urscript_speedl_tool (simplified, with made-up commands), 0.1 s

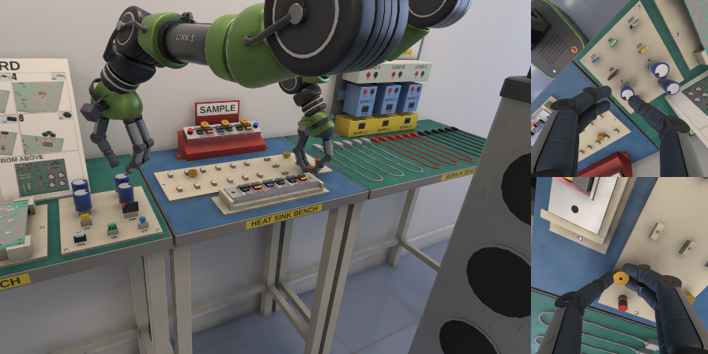R 151 372 857, 0 100 0, -86 0 51, 11, tips 0 -15 146, 12 13 147, -12 14 147. L -249 279 606, 0 100 0, -96 0 27, 24, tips 0 21 146, 12 -20 147, -12 -20 146. Base. Camera 392, 3 43 90, 100 -7 0

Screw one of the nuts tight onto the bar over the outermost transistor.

right: speedl(in_tool([0.000, 0.000, -0.020, 0.00, 0.00, 0.00]), a=5)
right: rq_move(255)
right: set_thumb([0.000, 0.000, 0.000])
right: set_index([0.000, 0.000, 0.000])
right: set_middle([0.000, 0.000, 0.000])
left: speedl(in_tool([0.000, 0.000, 0.000, 0.00, 0.00, 0.00]), a=5)
left: rq_move(207)
left: set_thumb([0.000, 0.000, 0.000])
left: set_index([0.000, 0.000, 0.000])
left: set_middle([0.000, 0.000, 0.000])
set_base([0.000, 0.000, 0.00])
